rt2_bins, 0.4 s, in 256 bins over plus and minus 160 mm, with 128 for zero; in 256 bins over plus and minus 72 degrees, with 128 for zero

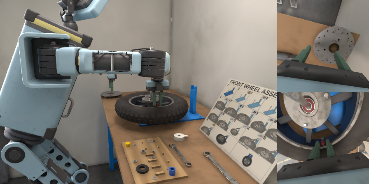R 513 -46 132, 0 0 -100, 99 -11 1, 21. L 354 595 85, -1 6 -100, 1 100 6, 78. Base. Camera 158 -994 449, 25 94 -25, 97 -26 -2

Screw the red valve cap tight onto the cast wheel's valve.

0 128 128 128 128 128 169 207 128 128 128 128 128 128 75 128 128 128
